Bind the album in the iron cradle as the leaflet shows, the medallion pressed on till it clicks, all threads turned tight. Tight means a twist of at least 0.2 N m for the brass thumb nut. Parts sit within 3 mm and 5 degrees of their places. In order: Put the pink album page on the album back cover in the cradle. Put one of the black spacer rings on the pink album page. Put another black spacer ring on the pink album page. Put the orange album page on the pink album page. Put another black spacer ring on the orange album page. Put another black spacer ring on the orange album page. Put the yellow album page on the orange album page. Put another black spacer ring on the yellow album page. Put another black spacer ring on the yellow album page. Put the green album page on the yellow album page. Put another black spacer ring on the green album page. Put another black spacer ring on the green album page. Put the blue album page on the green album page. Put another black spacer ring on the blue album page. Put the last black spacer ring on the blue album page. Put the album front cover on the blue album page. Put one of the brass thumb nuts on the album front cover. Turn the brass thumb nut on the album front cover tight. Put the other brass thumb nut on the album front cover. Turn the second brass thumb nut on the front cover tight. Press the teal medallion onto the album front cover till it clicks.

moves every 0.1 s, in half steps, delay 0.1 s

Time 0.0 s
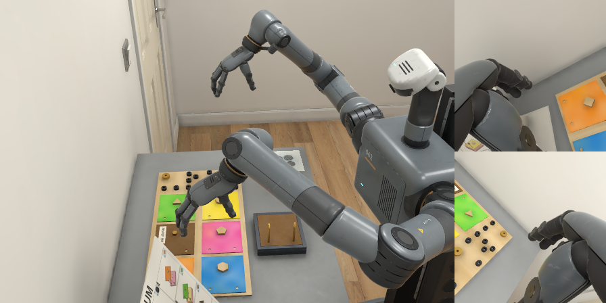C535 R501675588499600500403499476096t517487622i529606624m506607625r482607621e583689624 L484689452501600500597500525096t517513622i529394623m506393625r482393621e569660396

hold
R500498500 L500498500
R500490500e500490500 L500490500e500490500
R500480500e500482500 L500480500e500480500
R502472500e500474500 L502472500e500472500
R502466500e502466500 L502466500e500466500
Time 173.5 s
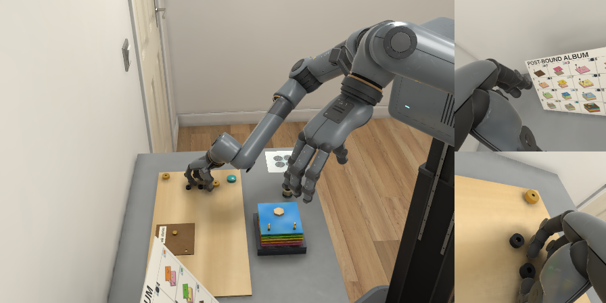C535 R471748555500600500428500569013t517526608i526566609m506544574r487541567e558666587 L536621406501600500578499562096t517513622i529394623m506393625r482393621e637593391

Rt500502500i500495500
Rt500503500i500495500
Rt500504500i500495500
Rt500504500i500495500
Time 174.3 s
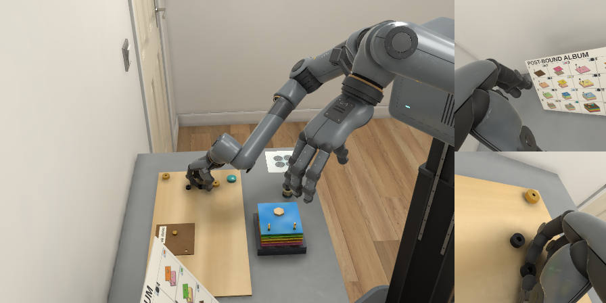C535 R471748555500600500427500569006t518529607i525558608m506544574r487541566e558666587 L536621406501600500578500562096t517513622i529394623m506393625r482393621e637593391

R500498500r500500497
R502490500t500506499i499494498m500500497r500500497
R500480500m500500497r500500497
R500476500m500500497r500500497
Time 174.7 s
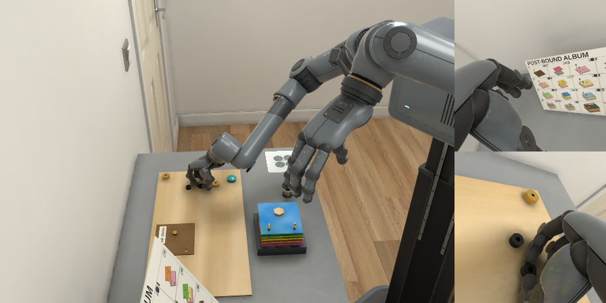C535 R471746555500600500428500569004t517530607i525558609m506544570r487541562e558665588 L536621406501600500578499562096t517513622i529394623m506393625r482393621e637593391

R500484500t501506498i499493497m500500497r500500497
R500494500
Rm500500497r500501497
hold
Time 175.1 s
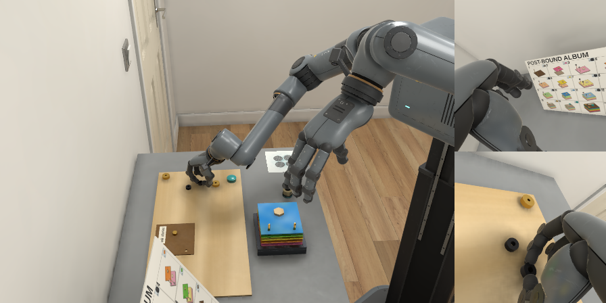C535 R471744555500600500428500569004t517530607i525558609m506544567r487541559e558664589 L536621406501600500578500562096t517513622i529394623m506393625r482393621e637593391

R500496500
R502478500500496500500m500501498r500501499
R504454496500490500500
R510426488500480500500
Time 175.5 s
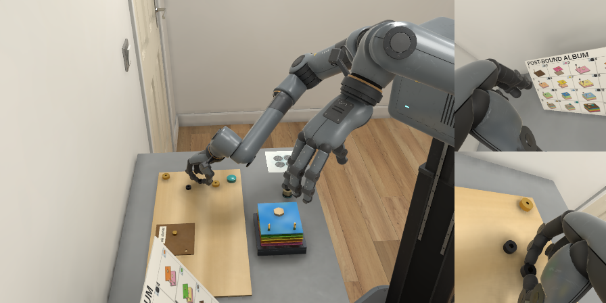C535 R471739554500600500425500566004t517530607i525558609m506545564r487542557e559662592 L536621406501600500578499562096t517513622i529394623m506393625r482393621e637593391

R519410475500472500500e503442544
R533412457500464500500e503438542
R546424439500458500500e505446534
R556444424500452500500e505458524
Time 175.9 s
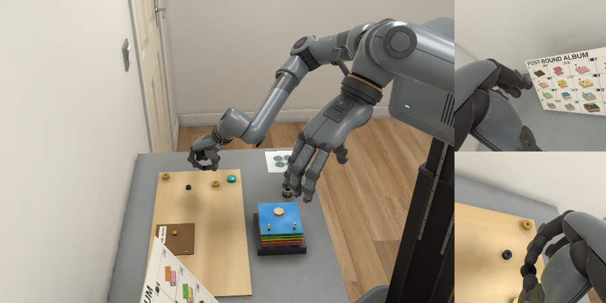C535 R478720545500600500410500544005t517530607i525558609m506545564r486542557e560650600 L536621406501600500578499562096t517513622i529394623m506393625r482393621e637593391

R560462416500450498500e502470516
R562480414500450498500e498482508
R562492414498450500500e496490502
R563498412498448500500
